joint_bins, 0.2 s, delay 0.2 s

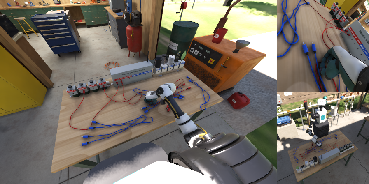R joints 7 28 105 55 -82 -41, 439 -280 -4, 0 0 -100, 63 78 0, 0, tips 18 39 107, 19 53 108, 7 43 72, -10 40 64, -21 39 58. Torso joints 395. Base. Head -22 48. Camera 70 -34 635, 61 -25 -75, -37 -93 0

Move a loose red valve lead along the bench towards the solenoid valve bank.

129 130 132 130 126 132 0 128 128 128 128 128 128 128 128 127 128 128 127 128 128 127 128 128 128 128 128 128
